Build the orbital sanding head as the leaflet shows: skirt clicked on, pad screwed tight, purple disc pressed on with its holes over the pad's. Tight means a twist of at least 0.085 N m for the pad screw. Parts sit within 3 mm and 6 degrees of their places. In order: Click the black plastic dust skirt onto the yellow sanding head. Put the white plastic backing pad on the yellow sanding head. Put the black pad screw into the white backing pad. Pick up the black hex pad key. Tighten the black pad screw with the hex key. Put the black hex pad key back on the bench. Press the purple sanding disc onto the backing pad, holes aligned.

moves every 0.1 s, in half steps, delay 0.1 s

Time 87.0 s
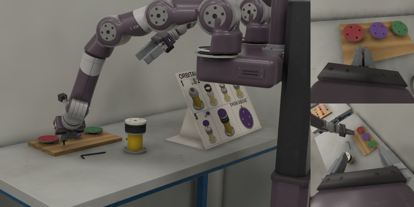C512 R487562724428565476469500595094e566474707 L423626682469564570592501540009e470527630

L583450491500532500500
L601454487500536500500
L609458487501538497500
L613462485501540497500
L613466483501540497500
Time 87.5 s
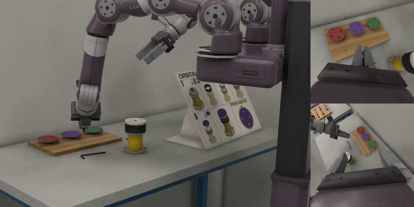C512 R488561724428565476469500595094e565474707 L444614679486564575599501517009e469510629

L611468484499540498500
L605468486499538498500
L592472486499534498500
L576478487501526497500
L556484490501520497500
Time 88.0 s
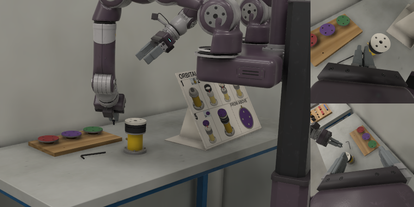C512 R488561724428565476469500595094e565474707 L470606675511565576599501485009e471500628

L542488492502514499500
L530490494500510500500
L524492496
L518494498
L510496499
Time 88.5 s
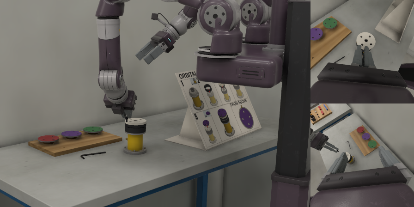C512 R487562724428565476469500595094e565474707 L480603673520564574597500474009e473496628

hold
hold
hold
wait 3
L511498520
L520498540
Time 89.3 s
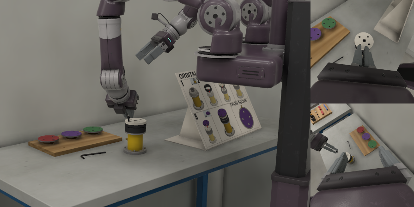C512 R488561724428565476469500595094e565474707 L481602674520564574597500474009e473496628

L522498545
L518498540
L515498531
L512498523
L510498518
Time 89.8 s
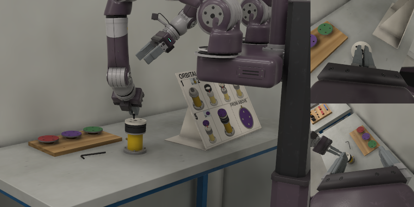C512 R488562724428565476469500595094e565474707 L485602684520565574597500474009e477496638

L509498514
L505502509
L504508505
L503512501
L502514499
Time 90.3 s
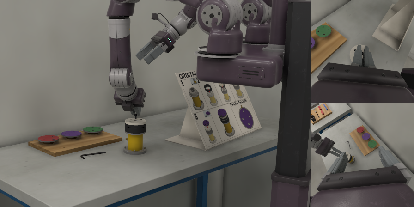C512 R488561724428565476469500595094e565474707 L486604687520564574596500474009e479497641

L501514497
L501514497
L501512497
L502510499
L501508497500500500500
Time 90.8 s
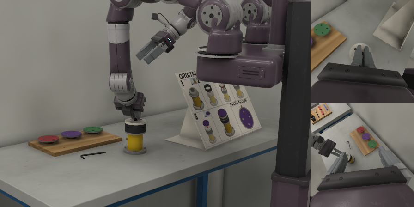C512 R488561724428565476469500595094e565474707 L486607687520564574596500474009e478501641

L501504497
hold
hold
L501500497500500500540
L501500497500500500540
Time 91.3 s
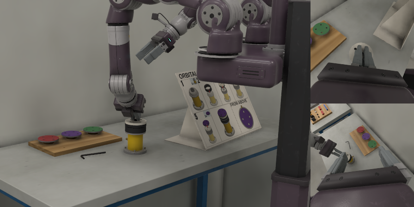C512 R488561724428565476469500595094e565474707 L486608687520564574596501474011e478502641

L502500499498500501533
L502500499
hold
L502500499500500500500
L501492497
L500478494
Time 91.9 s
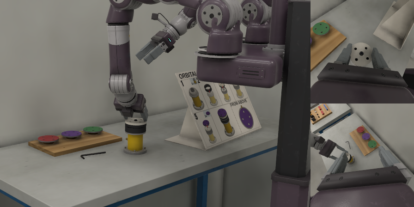C512 R488562724428565476469500595094e565474707 L486608687520564574596500474060e478502641

L497466484
L494464470
L493466460
L491470454
L492478465
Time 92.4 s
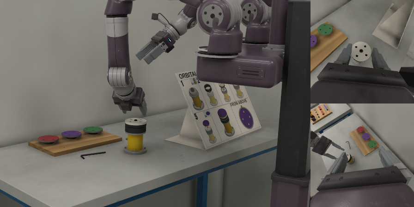C512 R488561724428565476469500595094e565474707 L485601682520564574597500474060e477495636

L496490482
hold
hold
L502498499
hold
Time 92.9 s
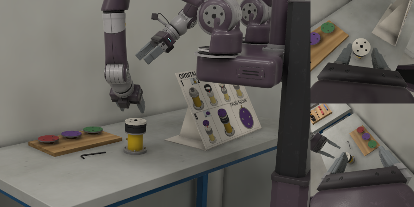C512 R488562724428565476469500595094e565474707 L484598677520564574596500474060e476492632

hold
L526506496501528508496
L550514492503556516500
L563522485504574520500
L566526478503580522500
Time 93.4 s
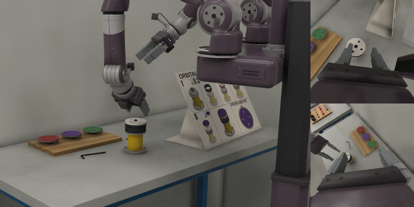C512 R488561724428565476469500595094e565474707 L490600676534565568586508450056e476493633

L560532465504586524500
L550538454506588525500
L532542443506590525500
L513546437506590525500
L490546440506590525500
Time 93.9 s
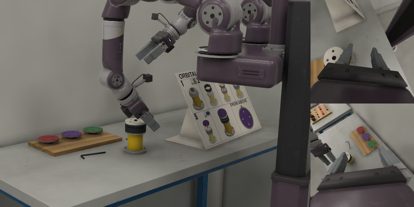C512 R488561724428565476469500595094e565474707 L502610665560572535525525406056e477499639

L471544446508590525500
L458540455508590525500
L446536463506590525500
L437530477506590525500
L430526487508592523500
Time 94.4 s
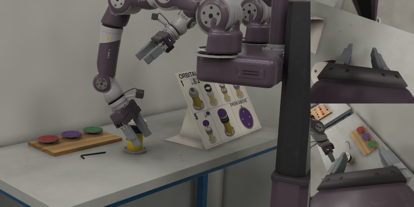C512 R488561724428565476469500595094e565474707 L492621654555584494446530421056e478506645

L428522499508592523500
L429518507506592523500
L428514518505592521500
L427510527505592521500
L429506534504592520500
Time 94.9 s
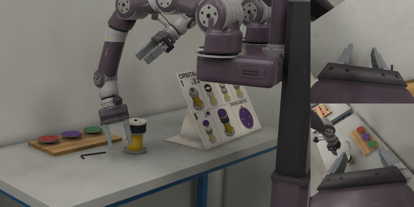C512 R488562724428565476469500595094e566474707 L473626655522592468402519489056e483510653

Re498502501 L435504539503592520500e523502537
L437500546501592521500
L444498553501592521500
L450496553500586519500
L458494550499576517500
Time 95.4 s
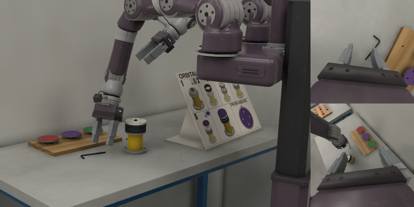C512 R488562724428565476469500595094e566474707 L457627666480593470424505564056e489511661

L466494543498556513500
L475496534499536509500
L485496520499518504500
L494498508
hold
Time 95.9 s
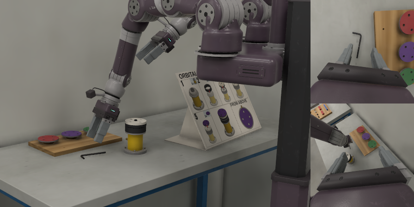C512 R488562724428565476469500595094e566474707 L450626675464591479452501588056e492512664

hold
hold
L496514487501500502472
L490532478503502501500
L490538476503504501500
L491534480
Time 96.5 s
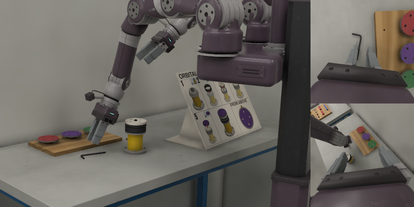C512 R488561724428565476469500595094e566474707 L449630673463591480452500588028e491515662

L494526487
L498522494
L501516497
L501514497
L501508497
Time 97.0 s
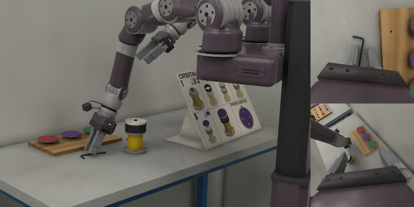C512 R488562724428565476469500595094e566474707 L447637671462591481453500588028e489522661

L501504497500502500500
hold
hold
L503500497
L503498497
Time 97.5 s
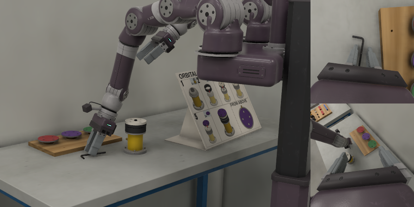C512 R488562724428565476469500595094e565474707 L447638671462591481454500589028e489523661

hold
hold
hold
hold
R501498497501500502460 L501498497500500500472
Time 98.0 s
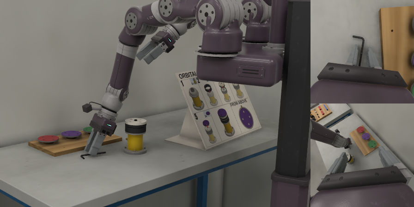C512 R488561724428565476469500595094e566474707 L447638671462591481454500589028e489522661

R501498497501500502460
R501498497500500500460
hold
R501500497500500500460
R501498497500500500482
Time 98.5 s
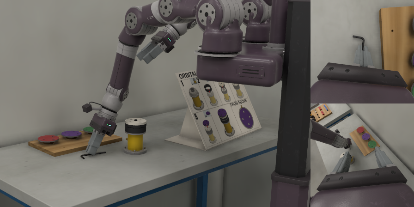C512 R488561724427564476469500595058e566474707 L447638671462591481454500589005e489522661

hold
hold
L502488499
L502468499
L503456497504482501500
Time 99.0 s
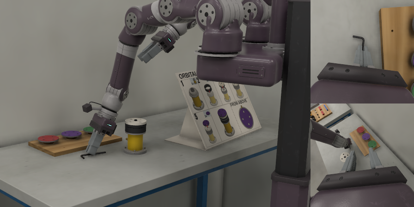C512 R488561724427564476469500595040e566474707 L447637671462591481454500589005e489521661

L506458492509450501500
L509464490513424500500
L514466491516410499500
L516468490516406499500
L518470490515404499500
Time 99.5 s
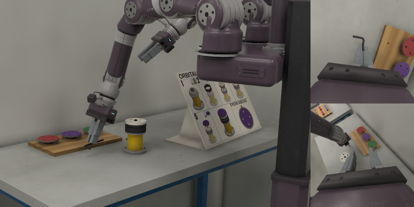C512 R488561724427564476469500595040e566474707 L449627670472592473419492558005e489513661

L518470490512404498500
L518468492510402499500
L519468494508402499500
L519470494508402497500
L520470496506404498500
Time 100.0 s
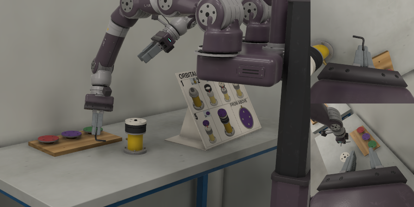C512 R488561724427564476469500595040e566474707 L453619668497595469404489476005e485509658

L520468496505402496500
R495500491506492504500 L520468496503402495500
R482506477515480512500e481506506 L518468496502404493500e488494483
R468510460525466519500e468510511 L516468497501404491500
R458514449533454523500e460516511 L514468497501402491500
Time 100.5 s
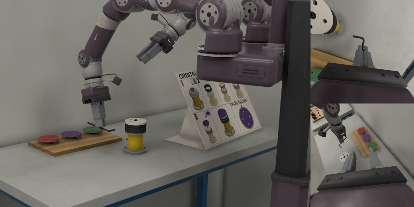C512 R486562722427563474463495593040e564475707 L458612668521596480455492411005e481504652

R451514441539444529500e449520511 L512466498499404490500e486484477
R443520431546436535500e440530510 L510466499498404488500
R439522425549430538500 L508466499499406485500
R436522422551428540500 L506464500501404483500
R438526422553426539500 L504464501500406481500
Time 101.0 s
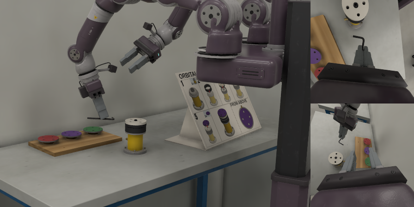C512 R472567707428556459431452555040e551481709 L460604668537593505536490407005e477497642

R440526423553428537500 L500464500499408479500
R442526427551430538500 L496464501501408477500
R444524432548432537500 L494466500502408474500
R451520443542440532500 L490466501502410474500
R461516454534454525500 L487466500504410473500
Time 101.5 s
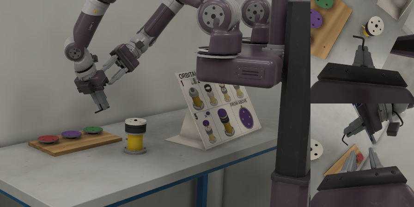C512 R455574687442557442441421481040e537494705 L460595668537586536590477464005e476489632

R471512465523468520500 L485466501505412471500
R478508472515480512500 L484466501507414470500
R485504482509488508500 L481468500509414470500
R493500492 L479468501513414468500
L480468498512426473500
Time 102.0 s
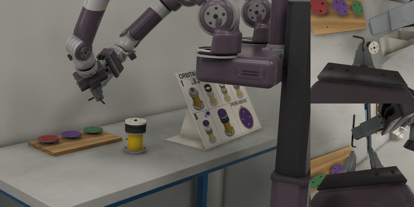C512 R447578678450561439463421451040e530501702 L455587669518576562581453535005e476482623

R502498499 L482468496510444480500
L486474496506464487500
L496486499
R503498501 L500494500499496498500
L503498501500500500500
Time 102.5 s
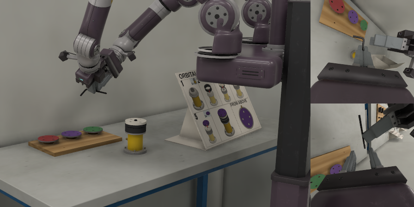C512 R447578678450561439463421451040e530501702 L450581668500570571550438561005e479477619

L503498501
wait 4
R502498499
hold
hold
hold
R494502487500500500484
R484508478
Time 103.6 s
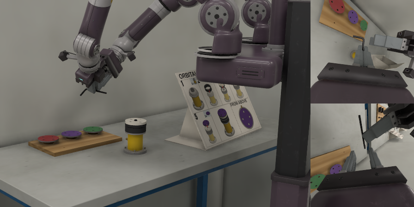C512 R447578678450561439463421451040e530501702 L450581668500570571549438561005e479477619

R482512477
R485508480
R490506484
R494502487
R498502494
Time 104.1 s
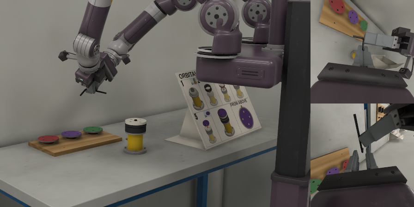C512 R442581672450561439463421451024e527504699 L450581668500570571549438561005e479477619

hold
R502498499
hold
hold
hold
R503498501500500500476
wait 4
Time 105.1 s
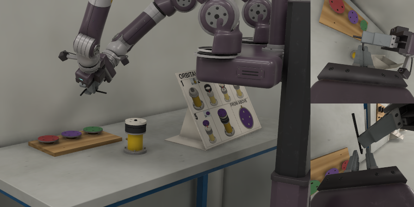C512 R441581672450561439463421451024e526505699 L450581668500570571549438561005e479477619

hold
hold
hold
hold
hold
L503498501500500500529
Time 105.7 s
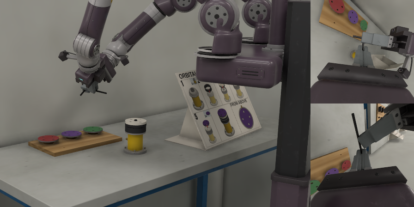C512 R442581672450561439463421451004e526505699 L450581668500570571549438561005e479477619

hold
hold
hold
L501494496
L497484491
L494478487
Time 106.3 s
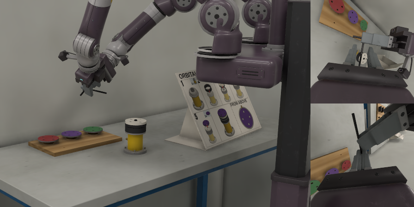C512 R441581672450561439463421451004e526505699 L450581668501570571549438561034e479477619

L493476485
L494480489
hold
L502496499
hold
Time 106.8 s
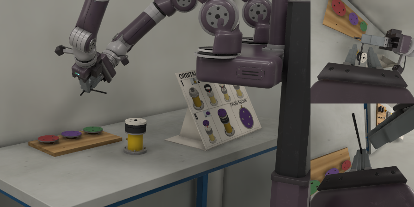C512 R442581672450561439463421451004e526505699 L448576665500570571549438561034e480474617

hold
hold
hold
L505498503
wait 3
R516494516
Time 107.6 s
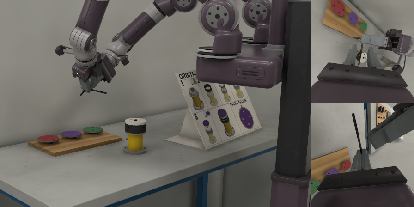C512 R441581672450561439463421451004e526505699 L448576665501570571549438561034e480474617

R529492528505494503500
R539496529525472511500
R541506522545448521500
R541512516554434524500
R542516511554428524500
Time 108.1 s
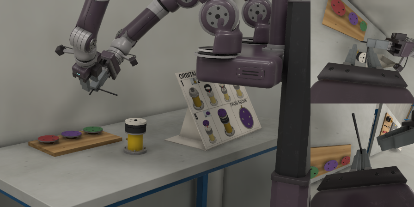C512 R449582677458569442486431429004e529502700 L448576665501570571549438561034e480474617

R542516511553424525500
R542518511550422523500
R541516509547420522500
R540516508546418523500
R540516508541414522500e497490486 Le500502500
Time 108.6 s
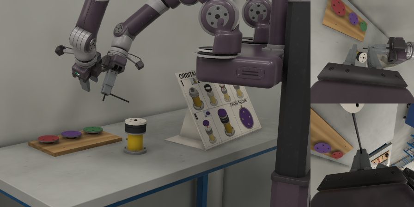C512 R459586680477586454552471419004e530499698 L448576665501570571549438561034e480474617

R540516508538412519500e493484485 Le502502499
R539516508535412516500e493486485
R539516508533412516500e499492484
R539516508530410515500
R539516508528408514500
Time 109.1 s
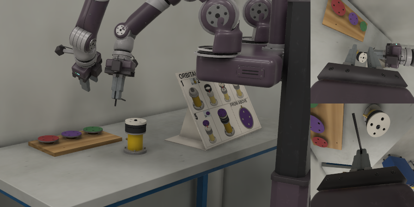C512 R468591682490595471597503477004e530496694 L448576665501570571549438561034e480474617

R538514506527406510500
R536514507524408509500
R536514507522408508500
R536514507519406506500
R534514508516404505500
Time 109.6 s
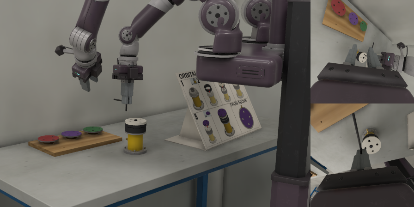C512 R477595684498599488580508559004e532495690 L448576665501570571549438561034e480474617

R534514508516406503500
R532512506513418502500
R527508504511436501500e513502489
R522506503506462500500
R518506502
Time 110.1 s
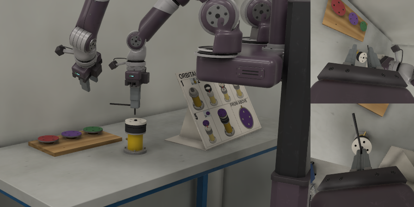C512 R485599685500600500522500598004e535494687 L448576665501570571549438561034e480474617

R511502501
hold
hold
R503500501
hold
hold
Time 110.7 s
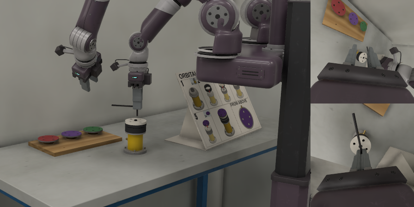C512 R486600685501600500519500598004e536495687 L448576665501570571549438561034e480474617

hold
R501504497
R501510496499500503500
R498512494
R498512494
R499510496
